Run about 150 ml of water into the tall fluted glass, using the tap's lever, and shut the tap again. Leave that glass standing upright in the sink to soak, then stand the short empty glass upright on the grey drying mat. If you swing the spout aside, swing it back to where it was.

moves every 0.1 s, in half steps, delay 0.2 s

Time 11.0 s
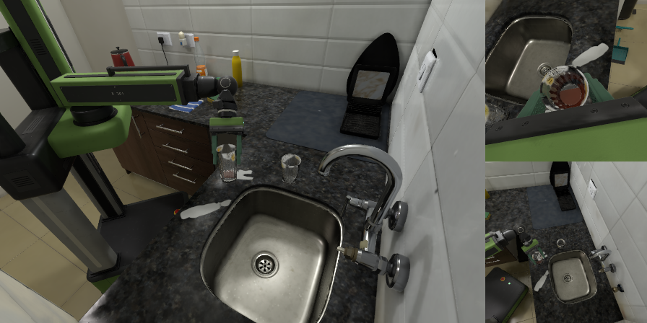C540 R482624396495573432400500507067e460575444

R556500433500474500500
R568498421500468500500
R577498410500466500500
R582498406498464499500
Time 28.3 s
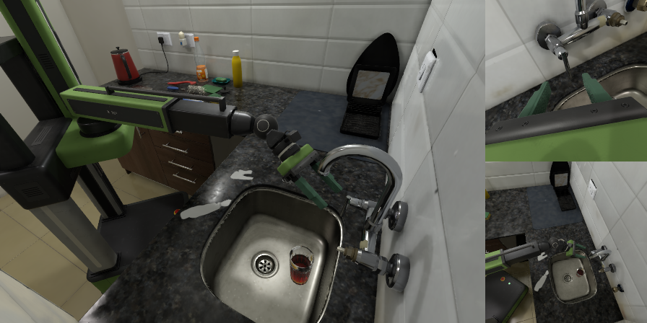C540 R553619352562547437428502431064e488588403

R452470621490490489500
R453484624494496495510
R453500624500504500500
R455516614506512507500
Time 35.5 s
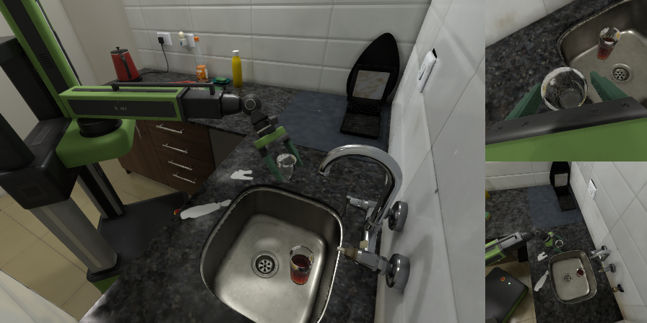C540 R536636394546572448425500434093e481588433

R500500500500500500460
R500500500500500500460
R498500499500500500460
R498500499500500500490
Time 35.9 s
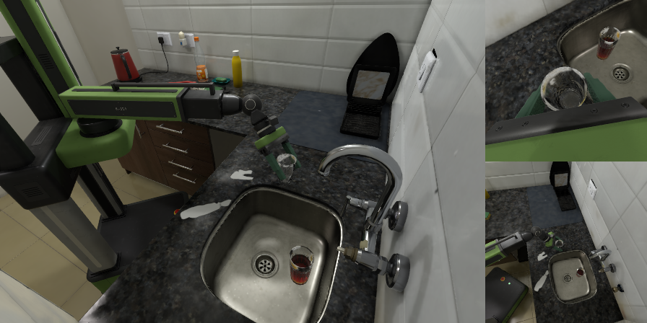C540 R536636394546572448425500434065e481588433

R500500500500500500490
R499494502497500496490
R498486504494500495500
R496476505491500491500
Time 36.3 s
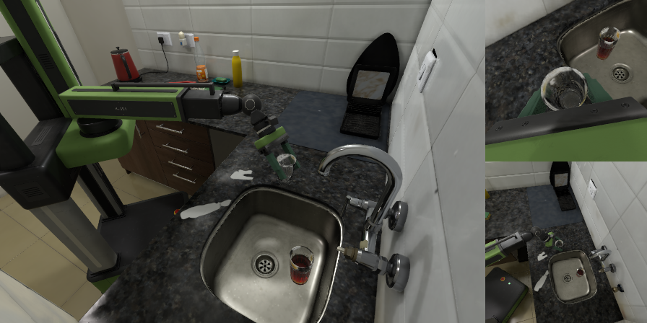C540 R536636394546572448425500434064e480588433

R495470506487500490500
R495470506488500488500
R495472506489500490500
hold
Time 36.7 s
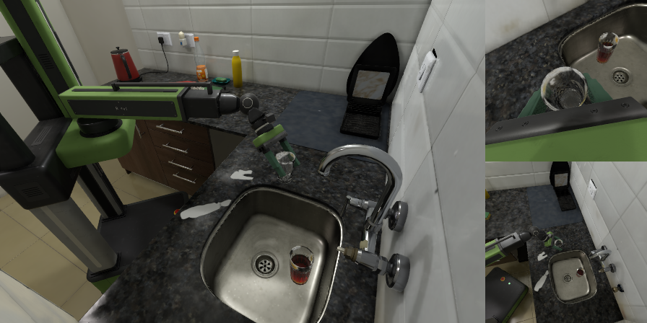C540 R535633394549567445425500434064e478588436

R499490502
hold
hold
hold
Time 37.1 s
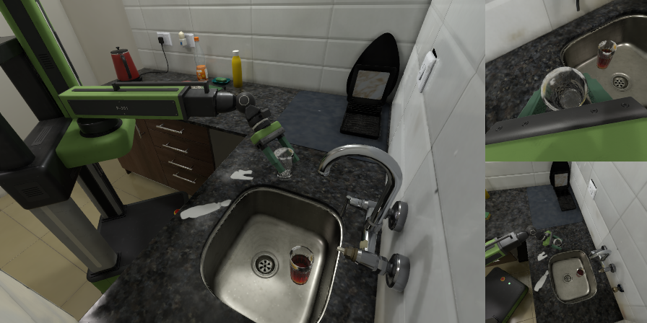C540 R535629395552562441425500434064e475588438

hold
hold
hold
hold
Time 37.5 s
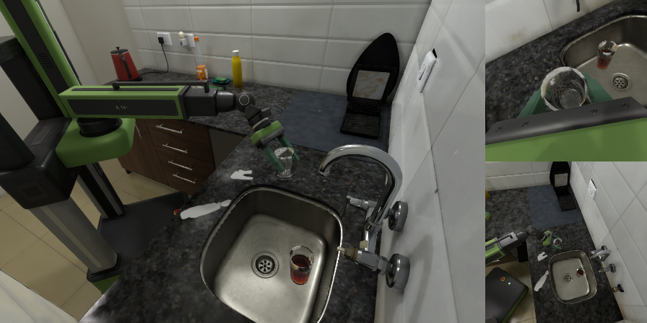C540 R535629395552562442425500434064e475587438

hold
R508498517
R518498537
R532500559498500499500
